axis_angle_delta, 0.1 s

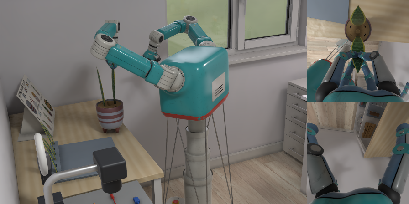R 418 -195 256, 35 9 -93, 89 27 37, 126, tips 0 -94 107, 94 0 109, 0 95 109, -95 0 109. L 405 167 369, 4 5 -100, 99 16 5, 1, tips 0 9 122, 8 0 122, 0 -6 122, -5 0 123. Base. Camera -779 1820 920, 47 -81 -35, -88 -48 -5

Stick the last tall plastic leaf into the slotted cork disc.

right position: 0.0 0.0 0.0; thumb: 0.0 -0.1 0.0; index: 0.1 0.0 -0.1; middle: 0.0 0.0 0.0; ring: 0.1 0.0 0.0
left position: -0.2 -0.2 0.5; gripper: 0.0; thumb: -0.1 -0.7 -0.4; index: -1.8 -0.4 -1.1; middle: -0.2 2.3 -1.8; ring: 2.8 -0.4 -2.3
base: 0.0 0.0 0.0
